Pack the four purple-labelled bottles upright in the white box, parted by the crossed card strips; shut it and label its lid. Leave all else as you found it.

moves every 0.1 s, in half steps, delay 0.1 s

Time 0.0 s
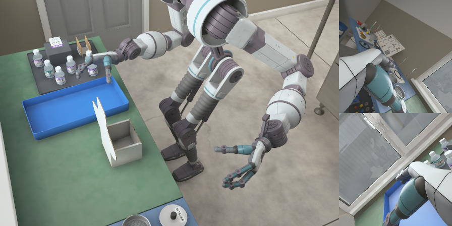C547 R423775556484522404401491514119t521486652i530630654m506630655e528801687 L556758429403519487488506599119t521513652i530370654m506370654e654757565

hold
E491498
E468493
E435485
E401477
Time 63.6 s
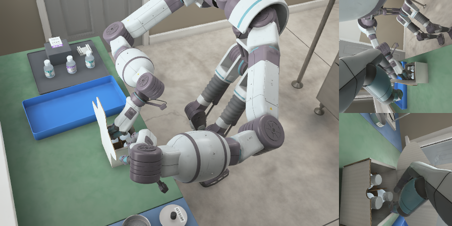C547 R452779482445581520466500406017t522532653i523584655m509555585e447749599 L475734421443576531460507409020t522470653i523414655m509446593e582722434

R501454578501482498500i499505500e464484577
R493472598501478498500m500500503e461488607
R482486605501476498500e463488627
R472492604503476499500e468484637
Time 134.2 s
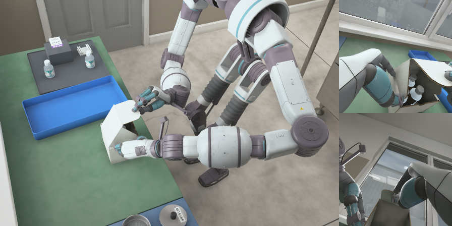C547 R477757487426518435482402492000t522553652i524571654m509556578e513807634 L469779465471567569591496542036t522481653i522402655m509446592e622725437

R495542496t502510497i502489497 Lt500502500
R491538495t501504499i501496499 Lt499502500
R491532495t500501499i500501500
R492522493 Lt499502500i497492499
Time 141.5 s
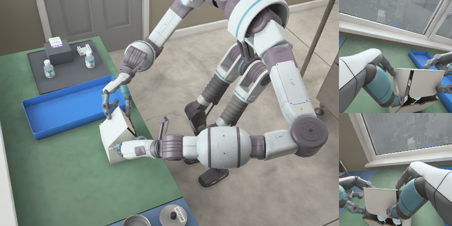C547 R457770494520570431408488461036t522519654i521596654m508554593e482795640 L469779465471567568591497542038t521483653i521402655m509446592e622725437

hold
Rt500507499i501494500m500500498
R498504499t500512499i501489499m500499496
R498512499t500514499i501487499
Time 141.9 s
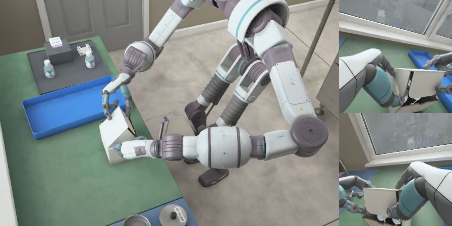C547 R457770494520570431408488462034t522521653i522595654m508554592e482795640 L469779465471567569591497542038t521483653i521402655m509446592e622725437

R499518497499500504500t500508499i501492499m500500496
R504522501496500513500t500506500m500500496
R511524504492500520500t501502500i500499500m500500496
R517524505491500522500t501501500i499501501m500500496 Li498501500
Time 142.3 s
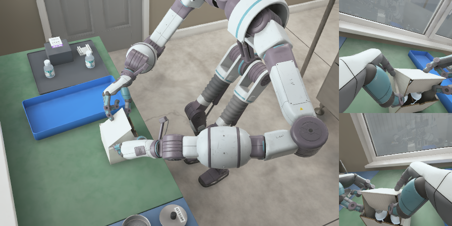C547 R457773495515570430410481462024t521527653i523588654m508554586e485796642 L469779465471567569591497542038t521483653i521402655m509446592e622725437

R519522506492500519500t501500500m500500498
R517520505t500499500i500498499m500500501
R517516505501500496500t499499500m500500503
R516510503510500482500t499498500i500493499m500500502e492496491 Li499501499
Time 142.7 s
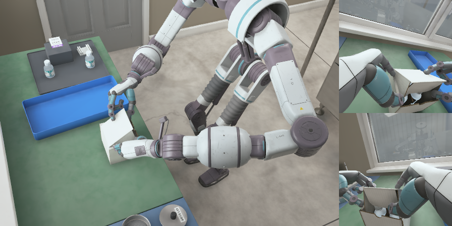C547 R460775496507567426413468463028t522528653i523597655m508553585e491799648 L469779465471567568591497542038t521483653i521402655m509446592e622725437

R516504503513500471500t499498500i500491499e479492479
R512506502512500476500t500497500i500493499e484494483
Rt500496500i499495499e494498492 Li498497500
Rt500493500i498496500m500500502 Li498497501
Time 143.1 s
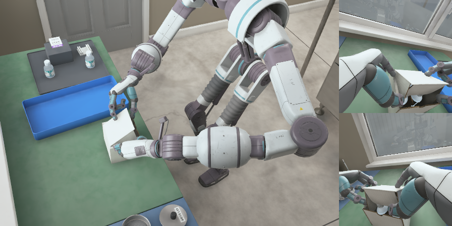C547 R463774497516569429409482462031t521525653i524599654m508554586e489798645 L469779465472567569591496541037t521483653i522405654m509446592e622725437

Rm500500504 Li498496501
Ri497496500m500501505
R499510496503500499500i497495500m500501504 Lt501499500i498495500
R497508495503502499500
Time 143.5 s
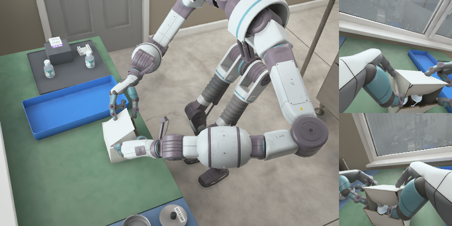C547 R463774497516569430409482462038t521519653i523601654m508554591e489798645 L469779465471567569591496541037t521483653i522404655m509446592e622725437

R497506495502502501500i498494500m500500502 Li498494500
R497504495500502500500m500500501
R497502495499504502500 Li498493500
R497502497i499497501
